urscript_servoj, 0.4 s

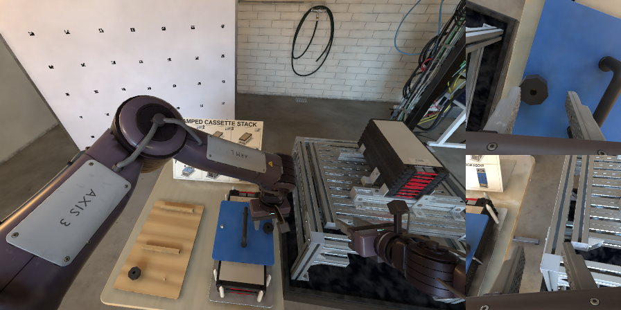R joints 94 103 -123 139 -15 -29 -95, 442 -287 217, 75 16 -65, 21 -98 0, 41. L joints 101 -12 -130 74 -51 21 -169, 479 -76 110, 1 -1 -100, -21 98 -1, 50. Torso joints 738. Base. Camera 139 3 721, 74 6 -67, 8 -100 0
servoj([1.6408, 1.7957, -2.1474, 2.4188, -0.2636, -0.5090, -1.6641]) # right
rq_move(159) # right
servoj([1.7650, -0.2010, -2.2621, 1.2831, -0.8945, 0.3657, -2.9524]) # left
rq_move(139) # left
set_torso([0.738])
set_base([0.000, 0.000, 0.0000])

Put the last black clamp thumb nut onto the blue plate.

servoj([1.8487, 0.0672, -2.2020, 1.6011, -0.9448, 0.2559, -2.7310]) # left
set_base([0.000, 0.000, -0.0001])
